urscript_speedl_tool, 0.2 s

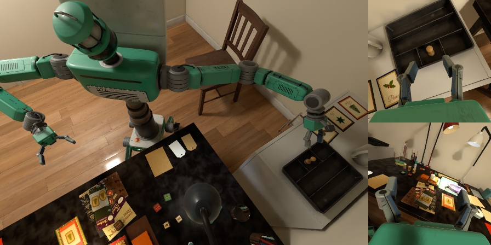R -545 741 254, 73 7 -68, -68 -10 -73, 116. L 591 789 316, 23 78 -58, -93 1 -36, 57. Base. Camera 988, -1 88 48, 100 1 0

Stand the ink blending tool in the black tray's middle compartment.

speedl(in_tool([0.000, 0.000, 0.000, 0.00, 0.00, 0.00]), a=5) # right
rq_move(0) # right
speedl(in_tool([-0.002, -0.001, -0.074, -0.01, -0.01, -0.01]), a=5) # left
rq_move(123) # left
set_base([0.000, 0.000, 0.00])
